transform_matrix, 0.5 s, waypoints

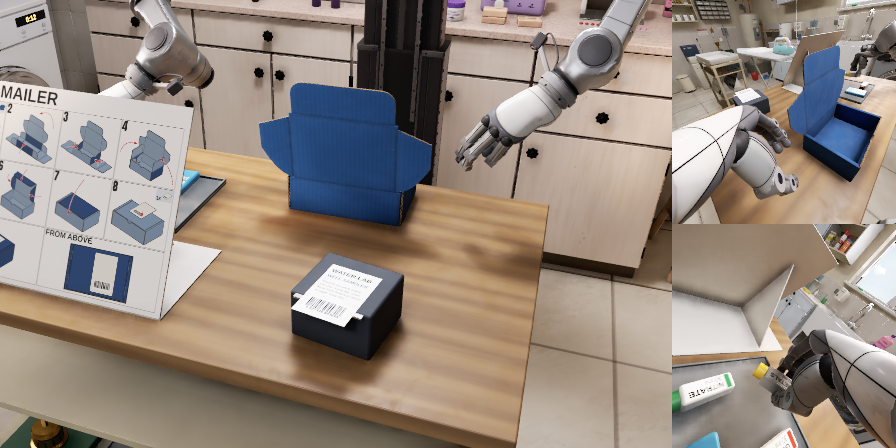R 693 -388 872, 12 -12 -99, 64 -75 17, 22, tips 15 32 134, 25 70 135, 6 69 135, -11 45 62. L 604 273 938, -25 -43 -87, -87 50 1, 42, tips 14 -22 134, 25 -80 135, 7 -79 135, -10 -44 72. Base. Camera 1654 340 1410, -82 -24 -51, -29 96 1
right matrix: 0.756 0.643 0.122 0.693 0.654 -0.747 -0.121 -0.388 0.014 0.171 -0.985 0.872; gripper: 0.022; thumb: 0.015 0.032 0.134; index: 0.025 0.070 0.135; middle: 0.006 0.069 0.135; ring: -0.011 0.045 0.062
left matrix: -0.427 -0.868 -0.253 0.604 -0.754 0.496 -0.431 0.273 0.500 0.006 -0.866 0.938; gripper: 0.042; thumb: 0.014 -0.022 0.134; index: 0.025 -0.080 0.135; middle: 0.007 -0.079 0.135; ring: -0.010 -0.044 0.072
base: 0.000 0.000 0.000

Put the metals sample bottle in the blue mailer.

right matrix: 0.577 0.804 0.146 0.678 0.817 -0.570 -0.089 -0.356 0.012 0.171 -0.985 0.877; gripper: 0.006; thumb: 0.016 0.048 0.129; index: 0.025 0.060 0.132; middle: 0.007 0.062 0.132; ring: -0.011 0.046 0.060
left matrix: -0.427 -0.868 -0.253 0.604 -0.753 0.496 -0.431 0.273 0.500 0.006 -0.866 0.938
